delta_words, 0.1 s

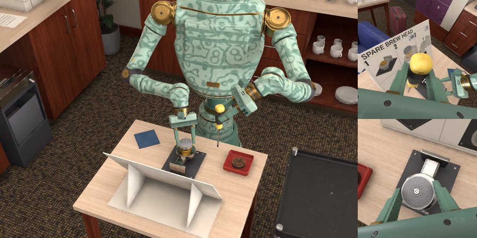R 3 1237 1245, 11 86 -50, -98 0 -21, 57. L 126 944 1084, -81 56 -16, -21 -2 98, 32. Base. Camera 1342, -1 66 75, 100 2 0

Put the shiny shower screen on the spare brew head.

R down 2 close 10 L right 0 close 32 B500500500
